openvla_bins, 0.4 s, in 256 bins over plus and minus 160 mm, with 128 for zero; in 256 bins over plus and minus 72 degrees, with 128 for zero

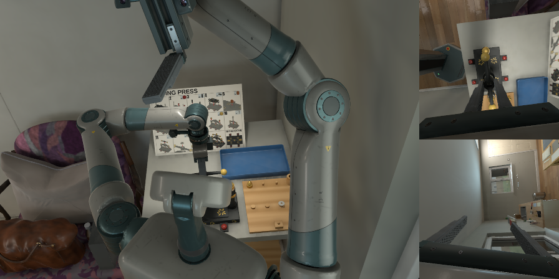R -90 -111 464, -16 60 -79, 29 79 54, 128. L -24 121 1444, 7 75 66, -8 -66 75, 28. Base. Camera 2119, -7 -75 -66

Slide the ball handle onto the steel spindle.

128 128 128 128 128 128 255 128 132 130 128 129 129 0 128 128 128
